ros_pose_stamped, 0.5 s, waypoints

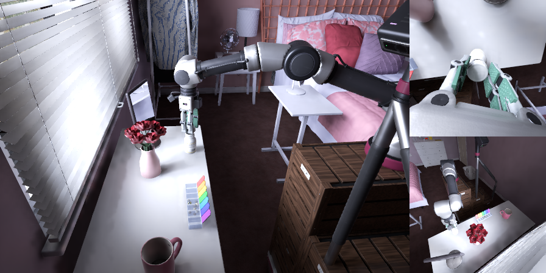R 500 656 128, 0 -1 -100, 90 -43 0, 41. Camera -438 691 667, 84 -9 -53, -10 -100 1
pose: {position: {x: 0.4996, y: 0.6565, z: 0.1282}, orientation: {x: 0.845, y: 0.534, z: -0.005, w: 0.003}}
gripper: {position: 0.0411}

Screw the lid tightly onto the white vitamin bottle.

pose: {position: {x: 0.4998, y: 0.6587, z: 0.1058}, orientation: {x: 0.844, y: 0.537, z: -0.002, w: 0.002}}
gripper: {position: 0.0317}
